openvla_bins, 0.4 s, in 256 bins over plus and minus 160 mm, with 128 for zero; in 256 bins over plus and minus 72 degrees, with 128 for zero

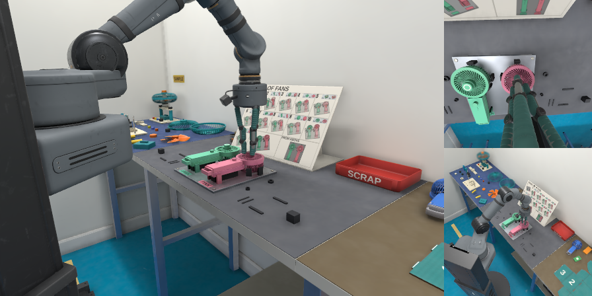R 86 5 886, 3 96 26, 98 3 -22, 20. Base. Camera 319, -3 -96 -26

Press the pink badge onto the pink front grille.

128 128 128 128 128 127 71 128 128 128
